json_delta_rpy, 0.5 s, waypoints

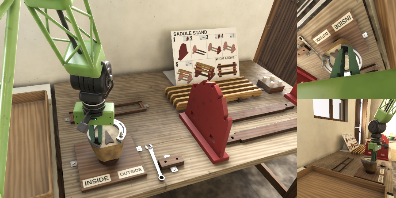R 661 97 128, 0 0 -100, -36 93 0, 12. Base. Camera 173 -189 692, 79 21 -57, 30 -95 7

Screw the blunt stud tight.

{"arm": {"position": {"x": 0.0, "y": 0.1, "z": -0.1}, "rotation": {"roll": 0.1, "pitch": 0.0, "yaw": -47.8}, "grip": 0.00}, "base": {"forward": 0.1, "left": -0.1, "turn_left": 0.0}}
